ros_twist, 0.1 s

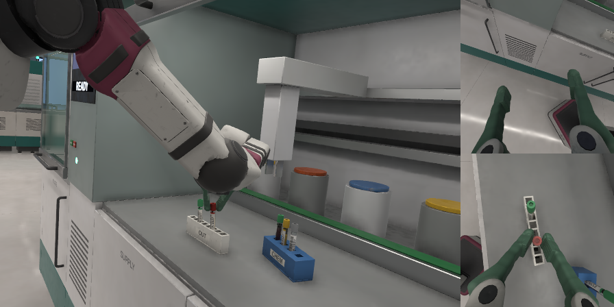R 516 -339 116, 51 22 -83, 39 -92 0, 14. L 453 453 192, 58 -51 -63, -32 -86 41, 100. Camera -369 -489 360, 98 13 -12, 14 -99 9

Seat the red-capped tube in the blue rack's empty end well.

right_twist: {linear: {x: -0.008, y: 0.009, z: 0.143}, angular: {x: 0.00, y: 0.00, z: 0.00}}
right_gripper: {position: 0.009}
left_twist: {linear: {x: 0.000, y: 0.000, z: 0.000}, angular: {x: 0.00, y: 0.00, z: 0.00}}
left_gripper: {position: 0.100}
